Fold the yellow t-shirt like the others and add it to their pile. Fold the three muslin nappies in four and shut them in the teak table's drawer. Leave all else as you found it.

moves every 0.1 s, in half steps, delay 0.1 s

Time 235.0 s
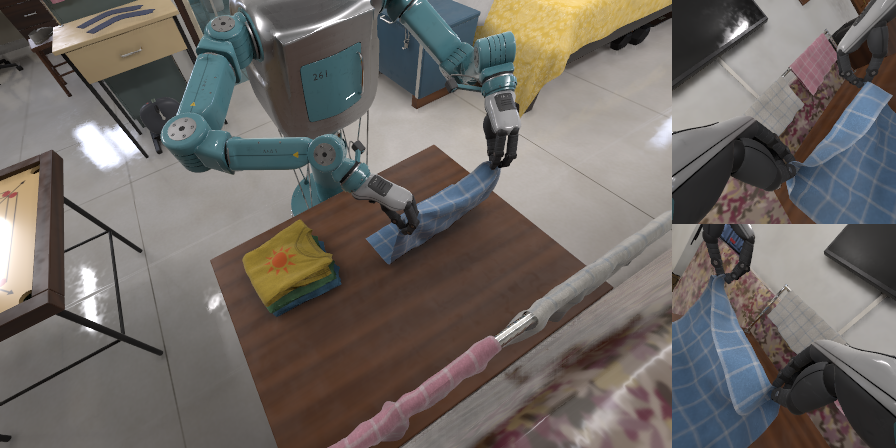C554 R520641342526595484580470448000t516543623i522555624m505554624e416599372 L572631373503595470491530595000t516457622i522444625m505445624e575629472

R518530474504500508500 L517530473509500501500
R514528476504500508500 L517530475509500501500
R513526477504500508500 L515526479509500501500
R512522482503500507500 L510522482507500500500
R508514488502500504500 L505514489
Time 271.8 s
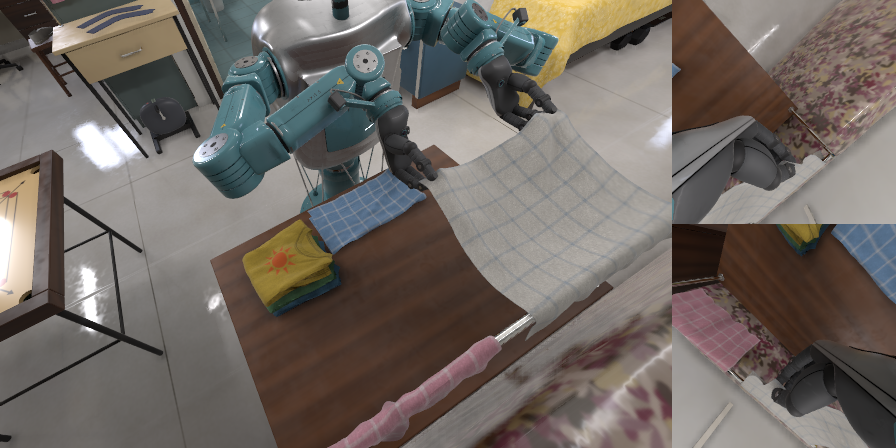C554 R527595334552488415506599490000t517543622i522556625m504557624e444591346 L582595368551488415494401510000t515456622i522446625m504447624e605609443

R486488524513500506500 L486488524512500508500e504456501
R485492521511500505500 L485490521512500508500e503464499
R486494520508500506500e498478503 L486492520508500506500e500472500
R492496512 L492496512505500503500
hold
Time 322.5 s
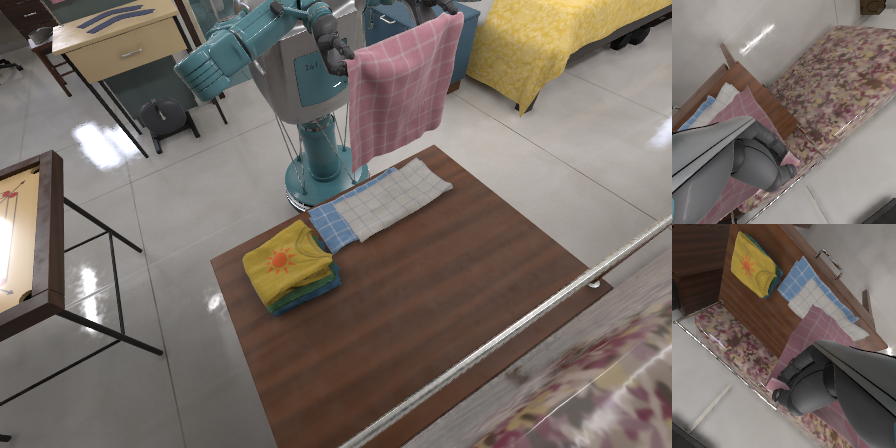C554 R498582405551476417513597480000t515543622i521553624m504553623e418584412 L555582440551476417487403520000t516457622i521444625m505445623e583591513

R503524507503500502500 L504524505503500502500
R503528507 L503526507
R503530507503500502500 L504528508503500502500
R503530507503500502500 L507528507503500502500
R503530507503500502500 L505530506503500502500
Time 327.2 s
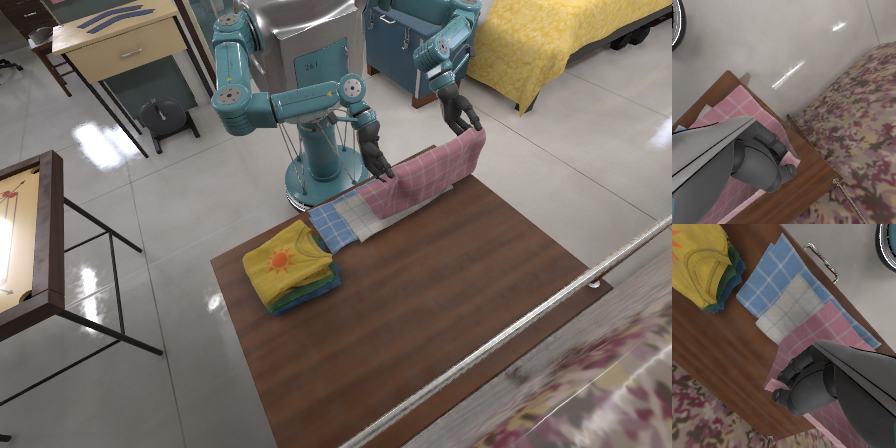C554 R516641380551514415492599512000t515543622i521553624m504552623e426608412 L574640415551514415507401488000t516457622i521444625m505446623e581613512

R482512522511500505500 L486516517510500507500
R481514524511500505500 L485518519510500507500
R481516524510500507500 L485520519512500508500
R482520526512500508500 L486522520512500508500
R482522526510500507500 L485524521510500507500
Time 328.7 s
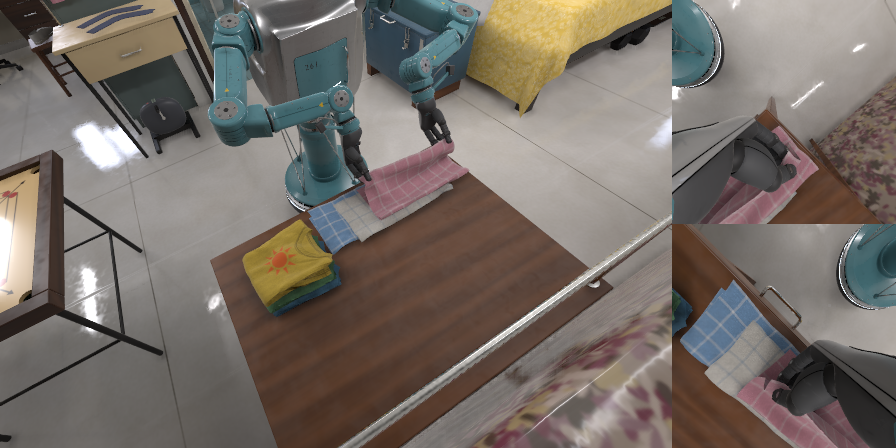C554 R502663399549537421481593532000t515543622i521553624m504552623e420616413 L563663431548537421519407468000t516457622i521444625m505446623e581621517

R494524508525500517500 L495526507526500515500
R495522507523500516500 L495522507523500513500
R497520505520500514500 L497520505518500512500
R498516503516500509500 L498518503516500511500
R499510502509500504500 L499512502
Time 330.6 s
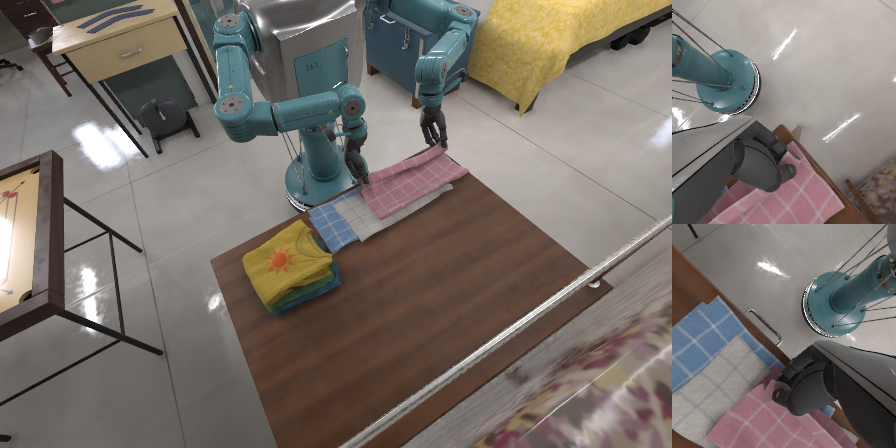C554 R501667402537570439464572559000t515543622i521553624m504552623e425613413 L561668434537570439536428440000t516457622i521444625m505446623e578619510

hold
R500500500500500500500
hold
hold
hold
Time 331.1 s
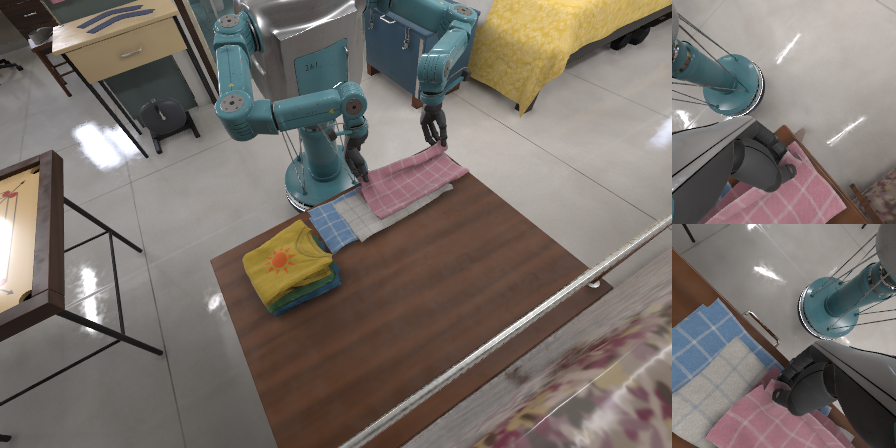C554 R501665402536572441463570561000t515543622i521553624m504552623e426612413 L560667434536572440537430439000t516457622i521444625m505446623e578618509

R500492500495500497500 L500488500497500498500
R500482500490500493500 L502476501492500494500
R502474497487500491500 L504468498487500491500
R505472493484500491500 L505468496484500489500
R507470490481500489500 L506464492481500489500
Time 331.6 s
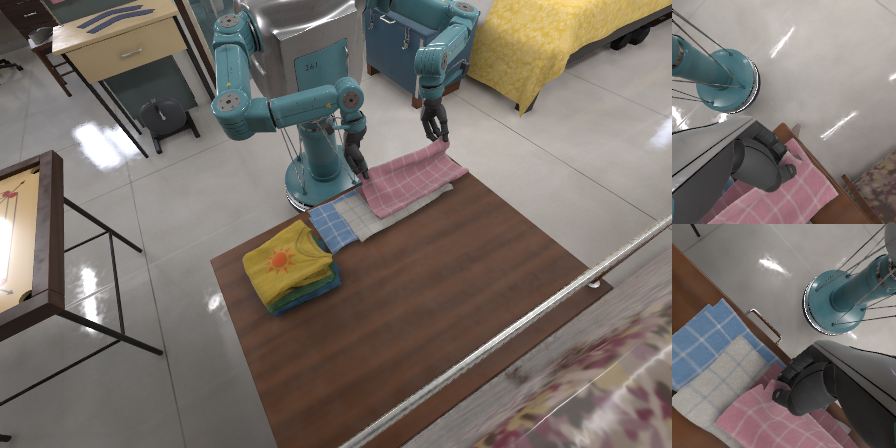C554 R501661402540565436466576556000t515543622i521553624m504552623e425611412 L561661433539565435534424444000t516457622i521444625m505446623e579617510

R508466488482500488500 L508462488481500489500e509482508
R510462485485500490500 L511458484485498490500
R512458479490500493500 L512456479490500493500
R518452471495500497500 L518454471495500497500
R523450463 L523452463
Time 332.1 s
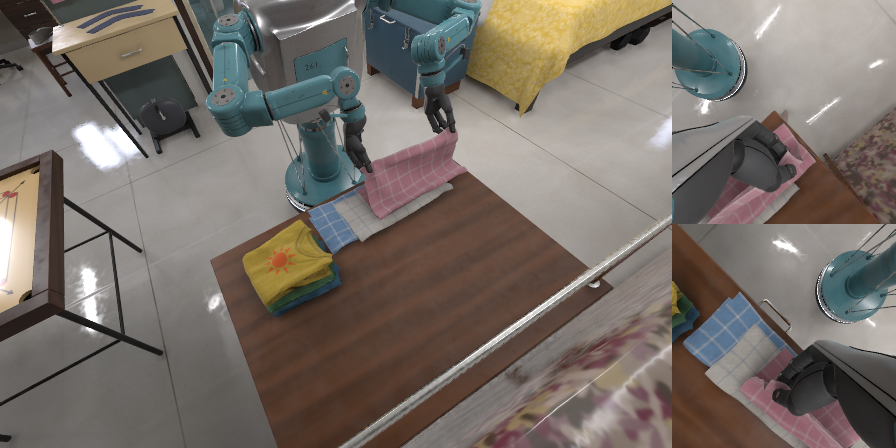C554 R504651397545553428473585545000t515543622i521553624m504552623e424608412 L564650429544553428527415455000t516457622i521444625m505446623e580612511

R526458459498500499500 L524462458498500499500
R525470457497500498500 L525474457
R524484458491500496500 L526488459492500494500
R524494461484500491500 L523498460485500490500
R522500464484500489500 L523504463484500489500
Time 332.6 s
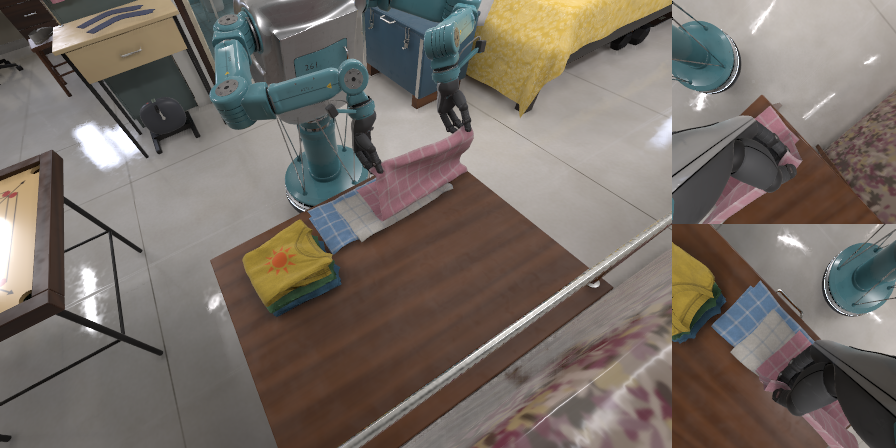C554 R510643386545549425474587541000t515543622i521553624m504552623e428603412 L570643418546549425525413458000t516457622i521444625m505446623e578608505

R519502465484500489500 L522504464482500490500
R519502465485500490500 L520504468484500491500
R519500469487500491500 L519504469487500491500
R515500471488500492500 L517502473488500492500
R511502476489500495500 L513502477490500493500
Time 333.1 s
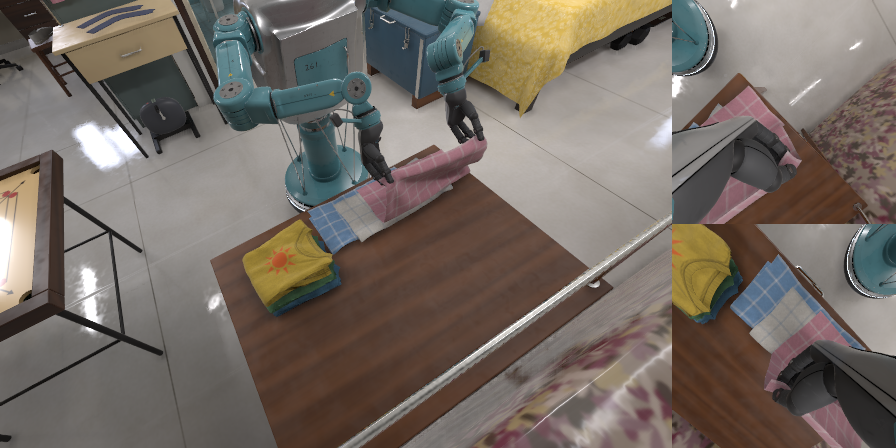C554 R516642377549534420483594529000t515543622i521553624m504553623e430605412 L576643408549534420517406471000t516457622i521444625m505446623e576610504

R506502487 L506502487493500495500
R502500497498500499500
L500500500
hold
hold
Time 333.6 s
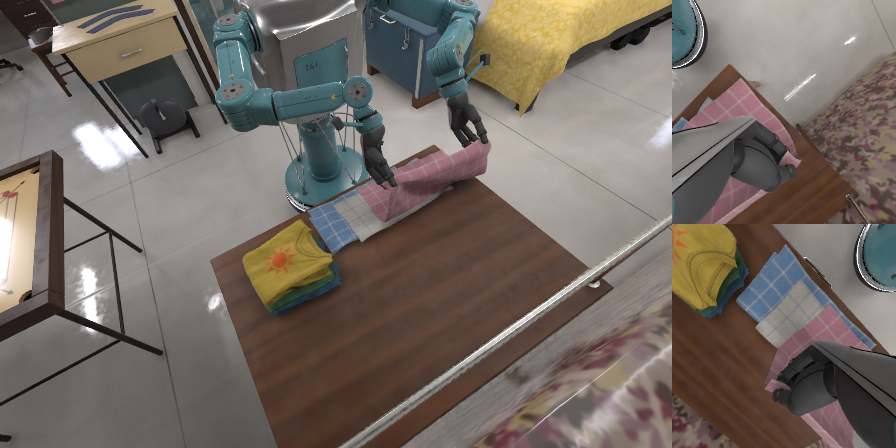C554 R517642374550530418484595525000t515543622i521553624m504553623e430605412 L577643406550529419515404475000t516457622i521444625m505446623e575610503

hold
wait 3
R496502509502500501500 L494500508502500501500
R490504518503500502500 L489502516505500503500
R486504524505500503500 L486504524507500505500
R485506526508500503500 L485506526507500505500
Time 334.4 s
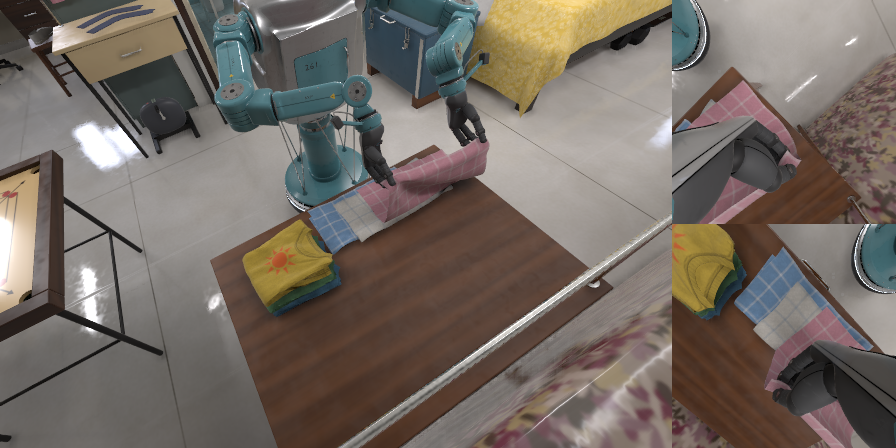C554 R516643376549531419484595527000t515543622i521553624m504553623e429605412 L576643407550531419516405473000t516457622i521444625m505446623e576610504

R482510529509500504500e489494498 L482508529507500505500
R481512531508500506500 L481512531508500506500
R481512531508500506500 L480514532508500506500
R482516534510500507500 L480516532508500506500
R482520534508500506500 L480518532508500506500
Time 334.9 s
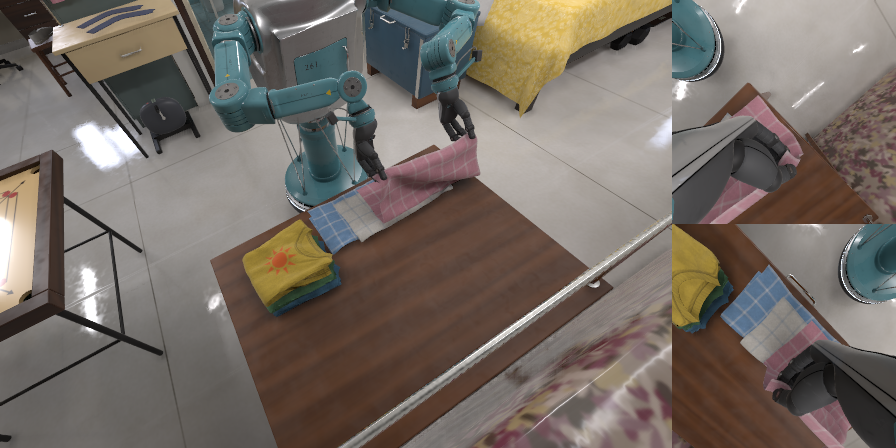C554 R511645384548539421480592533000t515543622i521553624m504553623e427605412 L571646415548539421520408467000t516457622i521444625m505446623e578611507

R480524532505500503500 L480522532507500505500
R480530532 L480528532
R481534531502500501500 L480534532
R482536529 L482538529
R483538527 L483540527
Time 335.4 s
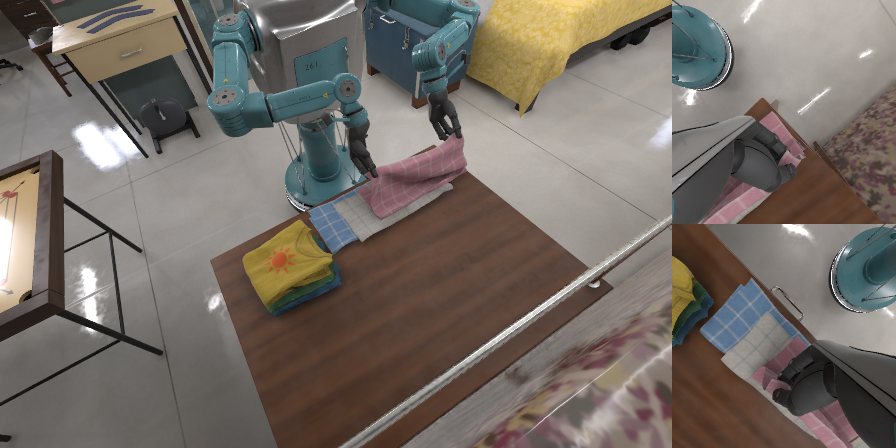C554 R506652393547543423477590537000t515543622i521553624m504553623e424608412 L566653424547543423523410463000t516457622i521444625m505446623e580615511

R483538525503500502500 L486538524503500502500
R485538521507500505500 L487538523507500505500
R490534518512500508500 L490534518512500508500
R493532514518500510500 L491532513519500511500
R495528511521500512500 L493528510521500512500
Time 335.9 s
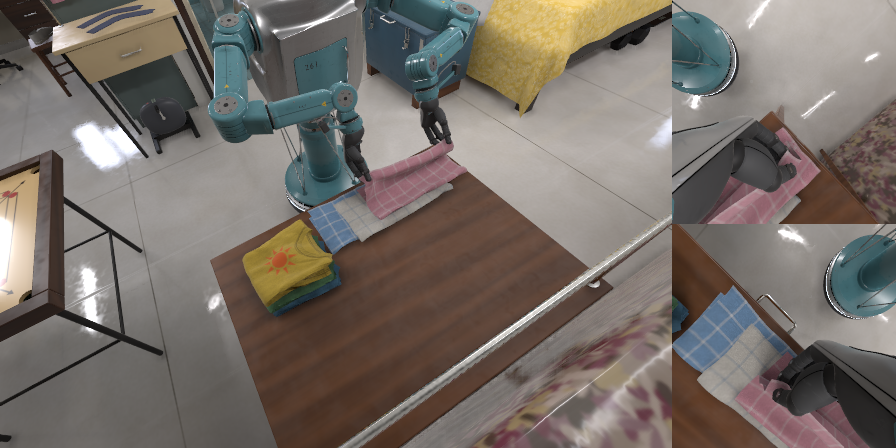C554 R502662399545548425475587541000t515543622i521553624m504553623e422613412 L562663431545548425525412459000t516457622i521444625m505446623e580619514

R494526508518500512500 L494528508518500512500
R495524507515500510500 L495524507515500510500
R495520507514500507500 L495520507512500508500
R498512503 L498512503507500505500
L499506502503500502500
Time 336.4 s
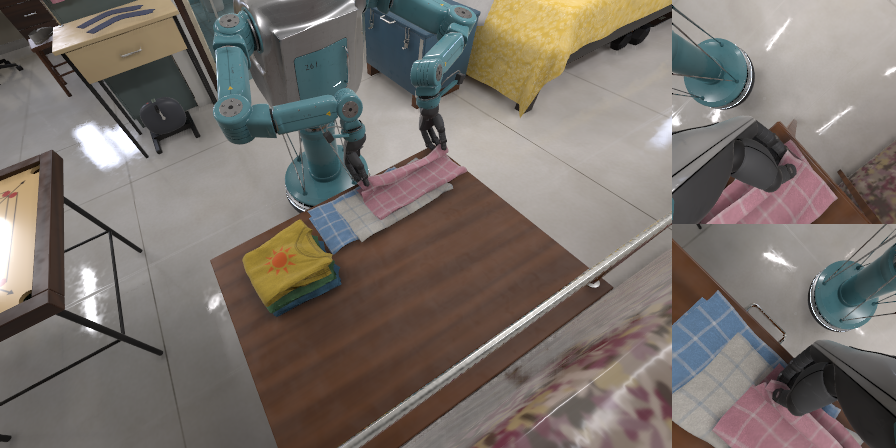C554 R501670402540564434467577554000t515543622i521553624m504552623e424615413 L561670433540563434533422446000t516457622i521444625m505446623e578621512

hold
hold
hold
R501488498497500501500 L504488498498500499500
R503476495496500499500 L505474496495500497500
R506468492493500495500 L506466492493500495500e507478497
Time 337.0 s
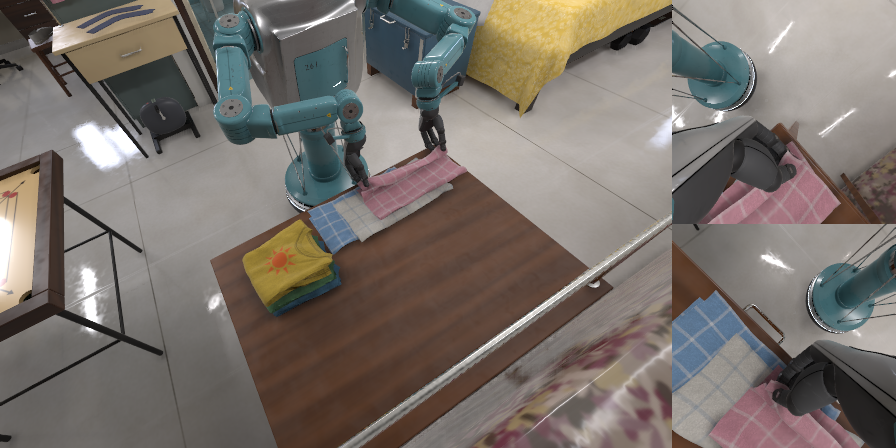C554 R501669402540564434467577555000t515543622i521553624m504552623e424615413 L561670433540564434534423445000t516457622i521444625m505446623e578621512

R507466490493500495500 L507464490493500495500
R506464487493500495500 L508460488493500495500
R509460487492500494500 L509456487492500494500
R510458482490500493500 L510456482492500494500
R511458481490500493500 L512456479490500493500
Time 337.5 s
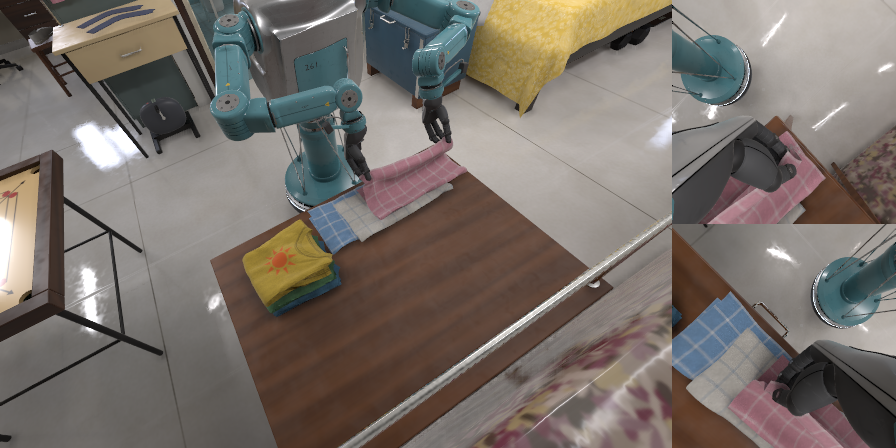C554 R503660399542558431470581550000t515543622i521553624m504552623e424611412 L563660430542558430530419450000t516457622i521444625m505446623e580615511

R515458479490500493500 L513456477490500493500
R517456475489500495500 L514456476490500493500
R519454472491500496500 L518456471492500494500
R520456468495500497500 L520456468493500495500
R523454460 L522454462
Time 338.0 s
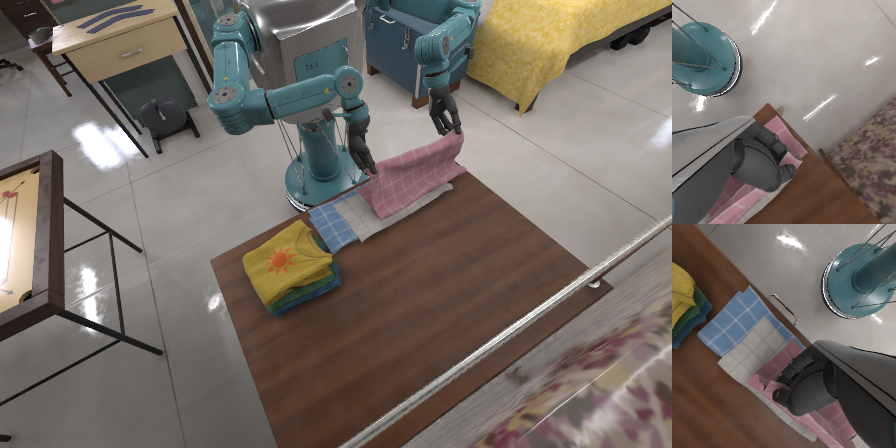C554 R507648393545549426474587542000t515543622i521553624m504552623e425606412 L567648424545550426525413457000t516457622i521444625m505446623e579611509

R526452455498500499500 L525456457
R530454453 L527460453
R528460452 L527464453
R527472458498500499500e525476505 L524476458497500501500
R523486463497500498500 L521486463494500498500
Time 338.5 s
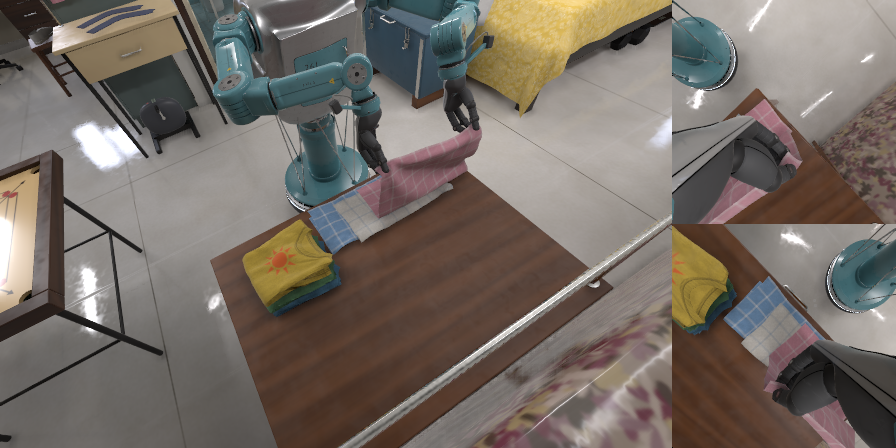C554 R513636381546548425475588541000t515543622i521553624m504553623e432600412 L573637412546548425525412458000t516457622i521444625m505446623e575604501

R519496469492500494500 L519498469492500494500
R515504474488500492500 L517504473488500492500
R511512476487500491500 L513512477487500491500
R511516481487500491500 L511516481488500492500
R509518484488500492500 L510520485488500492500
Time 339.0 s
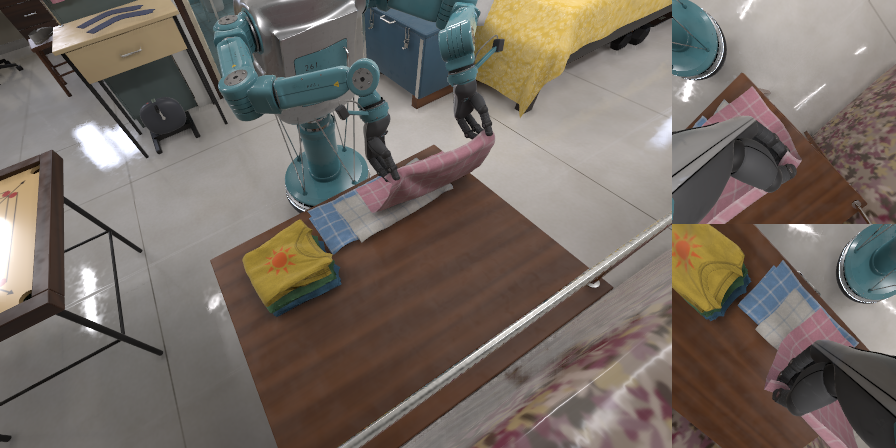C554 R518635372548540422479591535000t515543622i521553624m504553623e435599413 L578636404548540422521408466000t516457622i521444625m505446623e573605498

R509518487490500493500 L507520486490500493500
R508520488492500494500 L507520490490500493500
R506520492492500494500 L504520491492500494500
R502512497 L503514495
R501504498 L501504498
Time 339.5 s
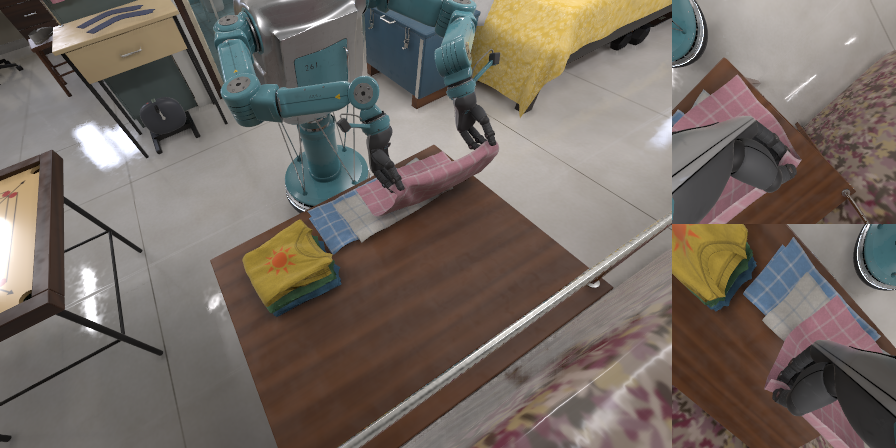C554 R520640369550530419484595526000t515543622i521553624m504553623e434603413 L580641400550530419515405474000t516457622i521444625m505446623e573609499

hold
hold
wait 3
R495500507502500501500 L497500505
R491500513 L493502510502500501500
R489500516502500501500 L491504513503500502500
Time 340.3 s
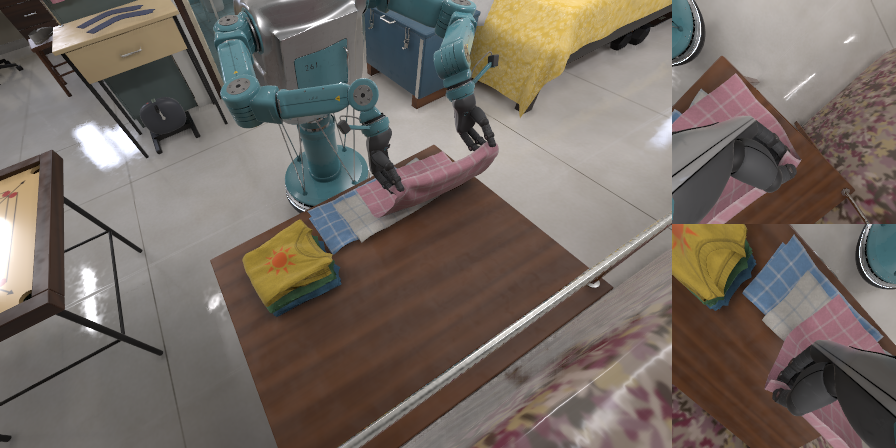C554 R520640369550530419484595526000t515543622i521553624m504553623e434603413 L579642401550530418515404474000t516457622i521444625m505446623e573609499

R488500518503500502500 L491504513
R484500520 L490506515503500502500
R484500523503500502500 L489508519503500502500
R483502525503500502500 L485512521503500502500
R483504525503500502500 L485514521503500502500
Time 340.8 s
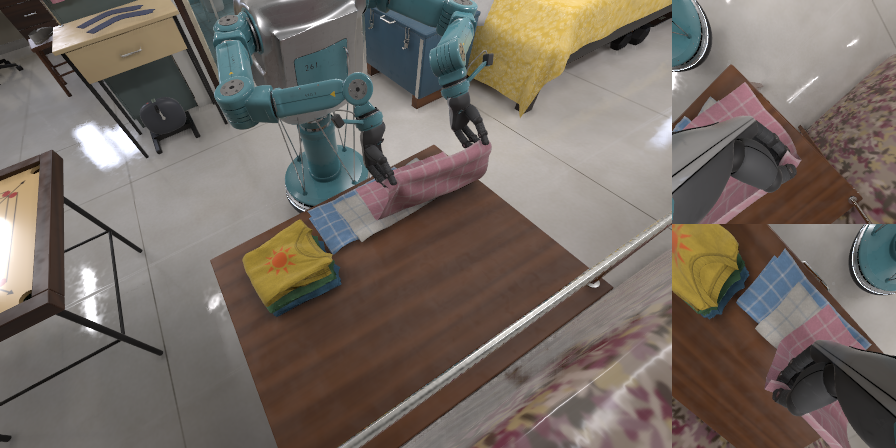C554 R516640375549533420483594528000t515543622i521553624m504553623e431603412 L577643405549533419517406472000t516457622i521444625m505446623e574610501

R483510527 L486516524
R482518529 L485522526
R481526531 L483528527
R481532531 L483532527
R481540531 L482536529
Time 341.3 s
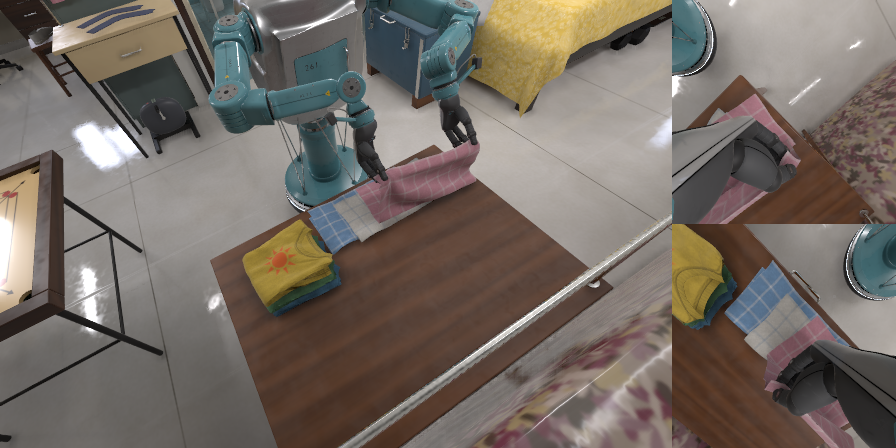C554 R512645383549534420482594529000t515543622i521553624m504553623e426605412 L573649412549534420517406471000t516457622i521444625m505446623e577613505

R481544531 L483540532
R483542532 L482538529e508514520
R481540531502500501500 L482536529502500501500
R482538529508500506500 L483532527508500506500
R483534527513500509500 L485530526515500510500
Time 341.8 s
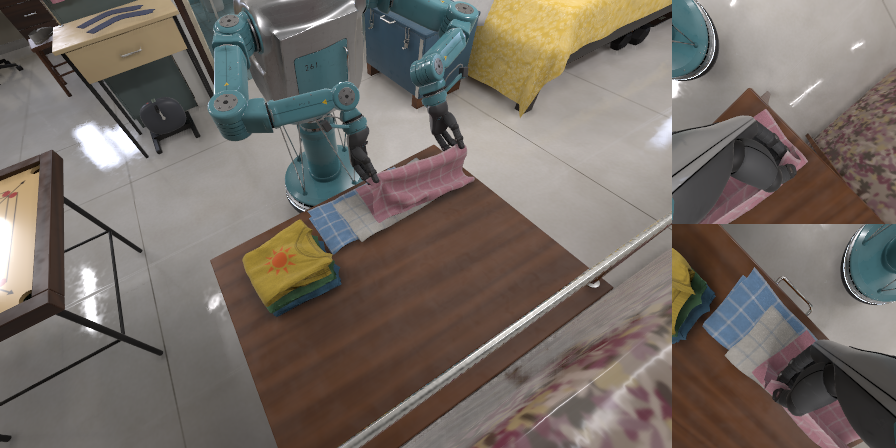C554 R507656391549535420482594530000t515543622i521553624m504553623e422611412 L568659420549535420518406470000t516457622i521444625m505446623e579617510

R486530527516500511500 L487526523516500511500
R486528524518500510500 L489524524516500511500
R487526523518500510500 L487524523515500510500
R486526520515500510500 L488522521516500509500
R489524519513500509500 L490520518514500507500
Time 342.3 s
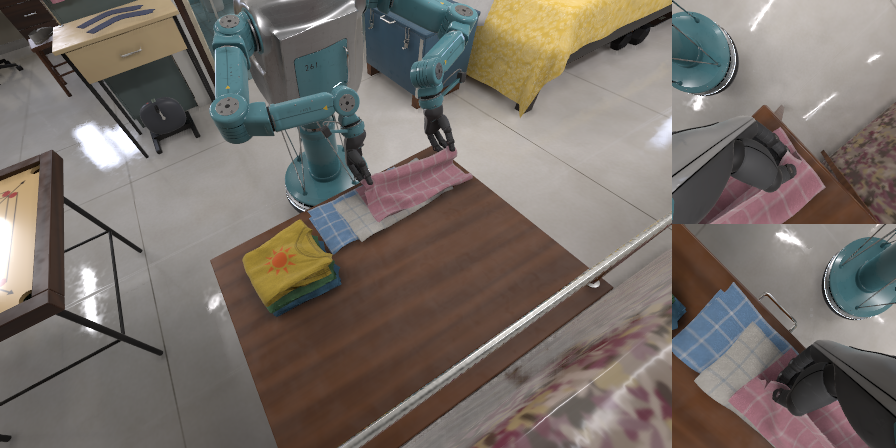C554 R503664398545551427474586543000t515543622i521553624m504553623e422614412 L564666427545550426526414457000t516457622i521444625m505446623e579619511

R490524518512500508500 L491516516512500508500
R493520514512500508500 L491516513510500507500
R494516513510500507500 L494514513510500507500
R495510507
R498504503 L499502502
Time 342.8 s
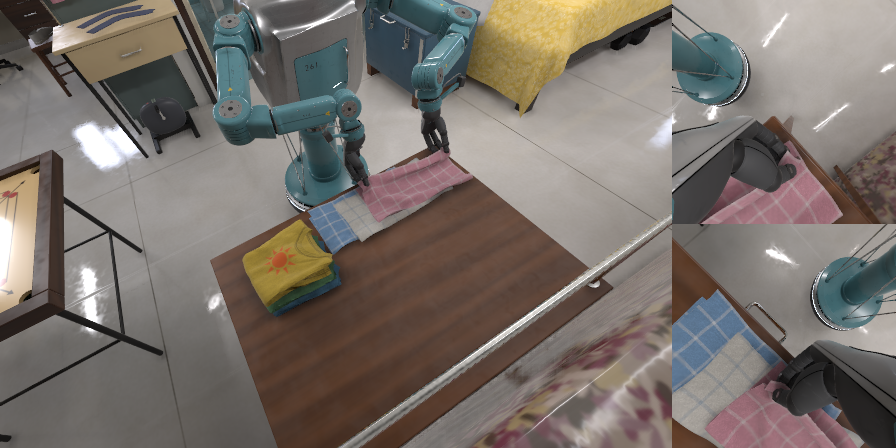C554 R501670402541561432468580552000t515543622i521553624m504552623e423616413 L562671431541560432531420448000t516457622i521444625m505446623e578620511

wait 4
Rt502510496i500493497m501499500 Lt500492497i499508497m500501500
Rt501504499i500497499m500501501 Lt500494498i499507498m499500500
Rt501494501i500505501m500506502 Lt500495498i500506498
R500498500t500491502i500507502m500507502 L499498502t500501500i500502499m500498501
Rt501490502i500507501m500506501 Lt499507501i500497500m500496501
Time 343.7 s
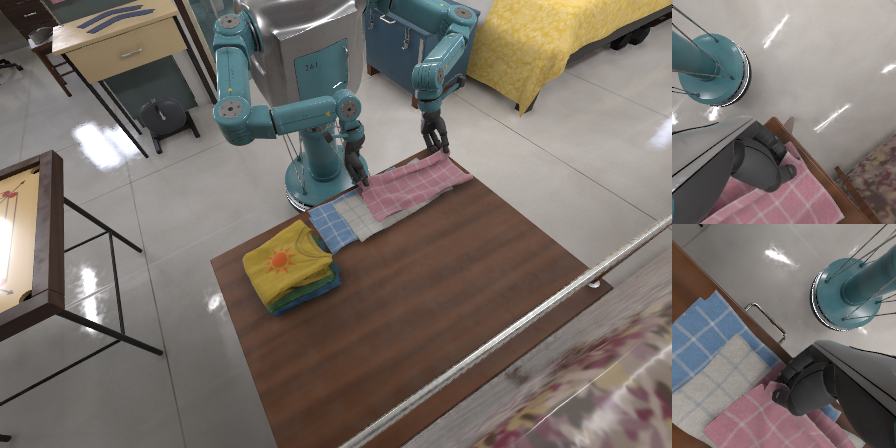C554 R501670402541561432468579552000t514542623i521555624m504555624e423616413 L562671431541561432531420448000t516458622i521444625m504445624e578620511

Rt500495501i500503500 Lt499508502i500496501m500495502
Ri500501500m500501500 Lt499507502i500496501
hold
Rt500498500i500502500m500502500 Lt500504500i500497500m500497500
hold
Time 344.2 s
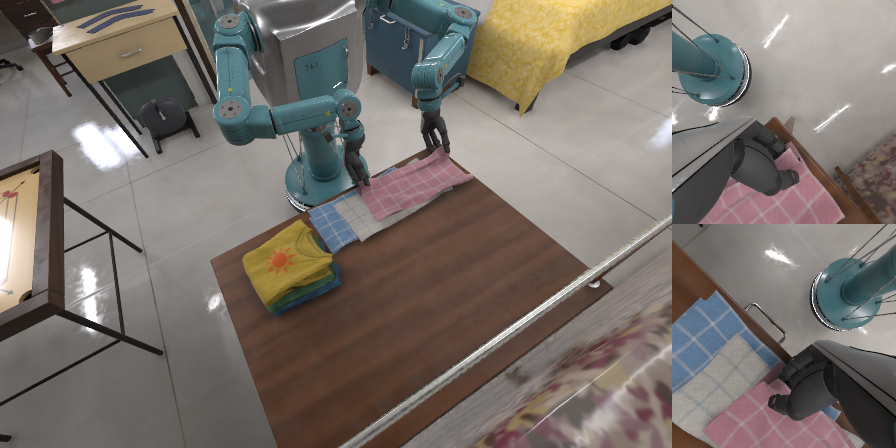C554 R501670402541561432468579552012t515533624i521561625m504560625e423616413 L562671431541561432531420448011t515466624i521440625m504440626e578620511

R500498500t500497500i500503500m500503500 L499498502t500504500i500496500m500497500
R499498502
R497496505t500497500i500503500m500503500 L497496505t500503500i500497500m500497500
R494496508 L494496508
R492494512t500497500i500503500m500503500 L493494514t500502500i500498500m500497500
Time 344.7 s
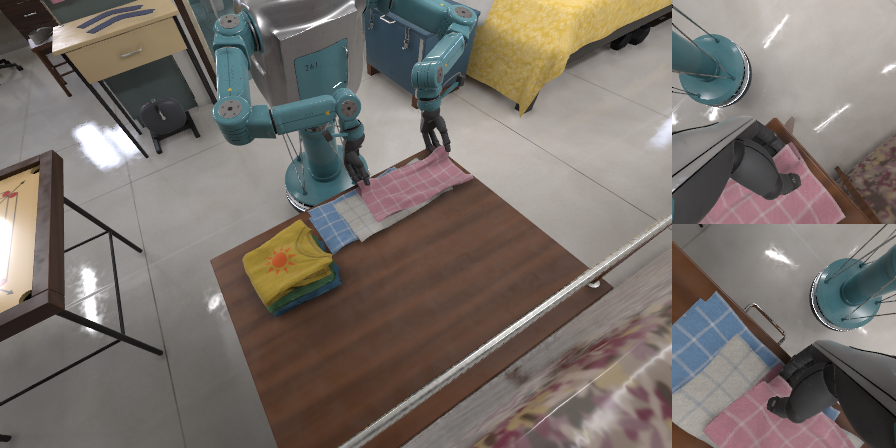C554 R500669403541561432468579552019t515530624i521564625m504564625e423616413 L562670431541561432531420448020t515471624i521436625m504436626e579620511

R489494516e492492497 L489494519
R487494523t500498500i500502500m500502500 L486494524t501502500i500498500m500498500
R485494526 L482494526
R482492529t500498500i500501500m500501500 L481492528t500502500i500498500m500499500
R480492530m500501500 L481490531
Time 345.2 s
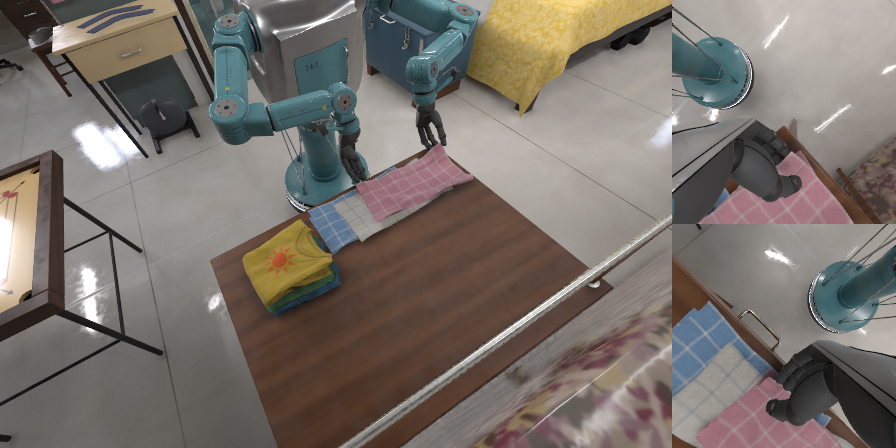C554 R497668408542561432468580552026t515527624i521567625m504567625e421615412 L559669437541560432531420448026t515473624i521433625m504432626e580620514

R484494523 L485492526
hold
hold
R500500500
hold
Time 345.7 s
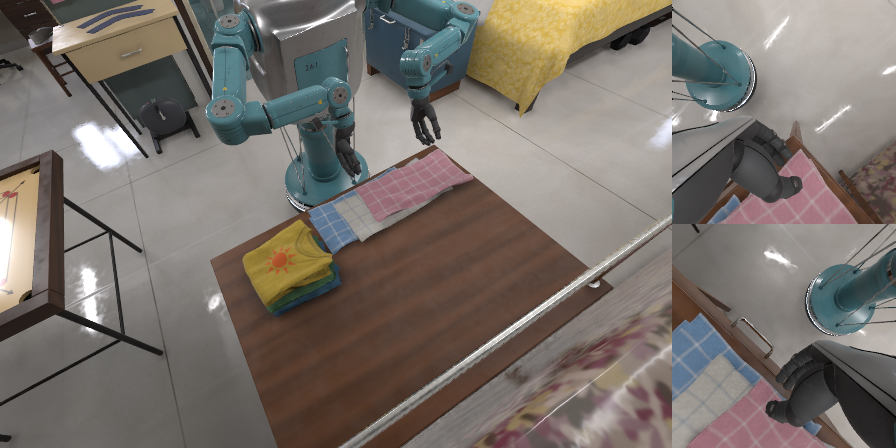C554 R494666412541561432468580552028t515525624i521568625m504568625e419615412 L556667442541560432531420448027t515474624i521432625m504432626e581620516

B498500500
B491497500
B477491499
B464485498
B458483498
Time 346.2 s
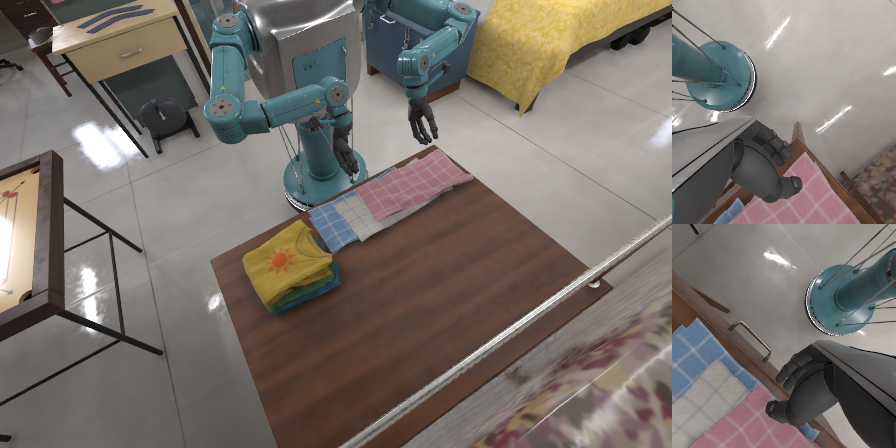C554 R491667415541561432468579552028t515525624i521568625m504568625e415615415 L552668444541561432532421448027t515474624i521432625m504432626e577620519

B461484499
B471488499
B487494499
hold
L504504498
